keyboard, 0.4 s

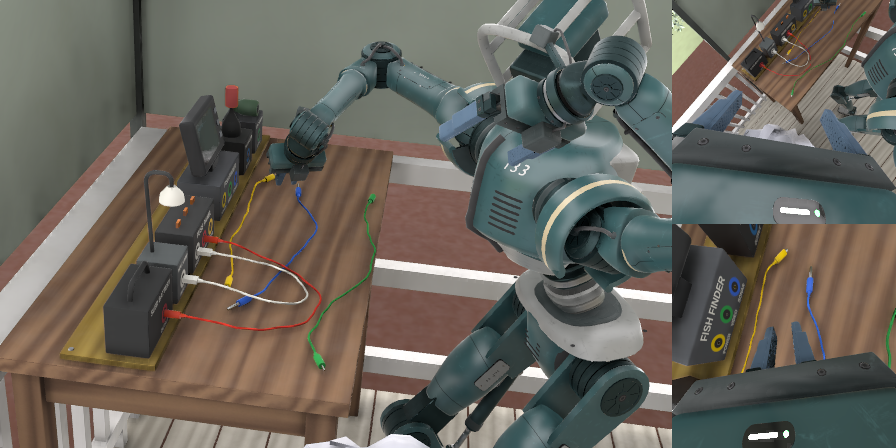R -47 834 1785, -20 78 59, 95 2 31, 22. L 221 446 1099, -54 67 51, 84 39 37, 110. Base. Camera 1747, 3 46 89, 100 -7 0

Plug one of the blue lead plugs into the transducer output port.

R> d25 f23 w63 i1 e16
